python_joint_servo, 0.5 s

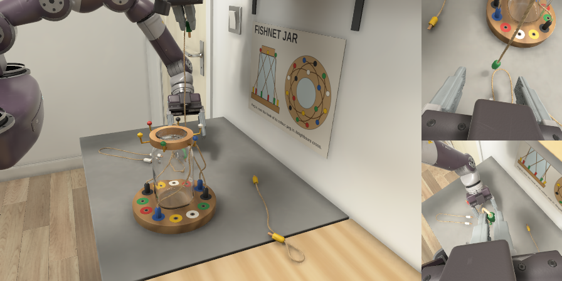R joints -4 19 -15 118 -128 -42 86, 487 -38 406, 36 56 -74, 88 -47 7, 12. L joints 2 65 7 76 -126 -58 35, 510 52 88, -13 -70 -71, -98 19 -1, 78. Torso joints 778. Base. Camera 235 -812 487, 34 84 -42, 93 -37 0
right.servo_j([-0.075, 0.327, -0.263, 2.067, -2.229, -0.738, 1.498])
right.gripper.move(0.012)
left.servo_j([0.038, 1.142, 0.128, 1.328, -2.192, -1.016, 0.617])
left.gripper.move(0.078)
torso.move(0.778)
base.move(0.000, 0.000, 0.000)

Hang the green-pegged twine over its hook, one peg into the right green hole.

right.servo_j([-0.051, 0.307, -0.272, 2.051, -2.256, -0.830, 1.573])
right.gripper.move(0.000)
left.servo_j([0.039, 1.187, 0.126, 1.292, -2.216, -1.029, 0.613])
